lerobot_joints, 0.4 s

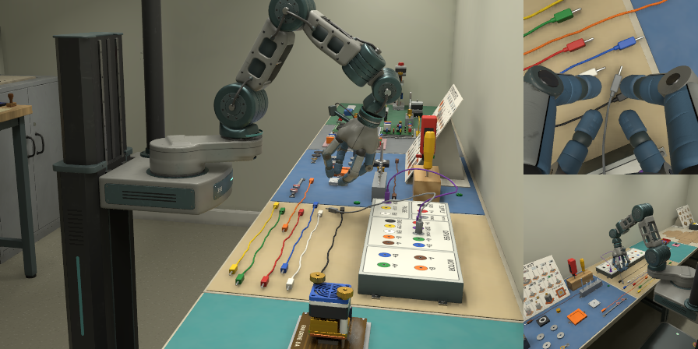R joints -27 34 22 113 -22 69 -12, 461 106 110, -40 18 -90, 86 42 -30, 32, tips 0 -26 157, 26 0 158, 0 26 157, -25 0 158. Torso joints 557. Base. Camera 617 -1551 525, -21 95 -24, 98 22 1
{"j1.pos": -27.2, "j2.pos": 34.4, "j3.pos": 21.8, "j4.pos": 112.5, "j5.pos": -21.6, "j6.pos": 69.2, "j7.pos": -11.6, "grip.pos": 20, "thumb_x.pos": 0.0, "thumb_y.pos": -25.6, "thumb_z.pos": 157.4, "index_x.pos": 25.7, "index_y.pos": 0.0, "index_z.pos": 157.6, "middle_x.pos": 0.0, "middle_y.pos": 25.6, "middle_z.pos": 157.4, "ring_x.pos": -25.5, "ring_y.pos": 0.0, "ring_z.pos": 157.7, "t1.pos": 556.6, "forward.pos": 0.0, "left.pos": 0.0, "turn_left.pos": 0.0}

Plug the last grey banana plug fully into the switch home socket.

{"j1.pos": -28.8, "j2.pos": 34.5, "j3.pos": 27.3, "j4.pos": 115.4, "j5.pos": -21.2, "j6.pos": 63.3, "j7.pos": -9.3, "grip.pos": 20, "thumb_x.pos": 0.0, "thumb_y.pos": -26.1, "thumb_z.pos": 157.4, "index_x.pos": 26.3, "index_y.pos": 0.0, "index_z.pos": 157.6, "middle_x.pos": 0.0, "middle_y.pos": 25.9, "middle_z.pos": 157.3, "ring_x.pos": -25.8, "ring_y.pos": 0.0, "ring_z.pos": 157.8, "t1.pos": 556.7, "forward.pos": 0.0, "left.pos": 0.0, "turn_left.pos": 0.0}
